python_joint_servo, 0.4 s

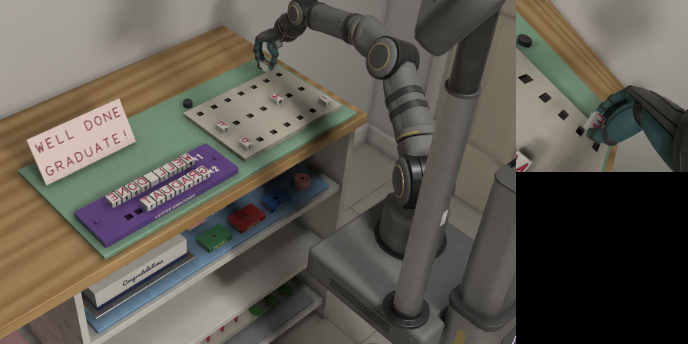R joints 34 55 34 55 -21 41 -12, 673 -144 82, 0 0 -100, 100 3 0, 24, tips 13 21 104, 18 57 106, 3 57 105. Torso joints 523. Base. Camera -519 987 1146, 55 -51 -66, -66 -75 3
arm.servo_j([0.591, 0.964, 0.596, 0.951, -0.369, 0.709, -0.202])
arm.gripper.move(0.024)
arm.move_thumb(0.013, 0.021, 0.104)
arm.move_index(0.018, 0.057, 0.106)
arm.move_middle(0.003, 0.057, 0.105)
torso.move(0.523)
base.move(0.000, 0.000, 0.000)

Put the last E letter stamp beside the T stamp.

arm.servo_j([0.417, 0.802, 0.507, 1.192, -0.429, 0.594, 0.080])
arm.gripper.move(0.009)
arm.move_thumb(0.014, 0.029, 0.103)
arm.move_index(0.018, 0.051, 0.105)
arm.move_middle(0.003, 0.055, 0.105)
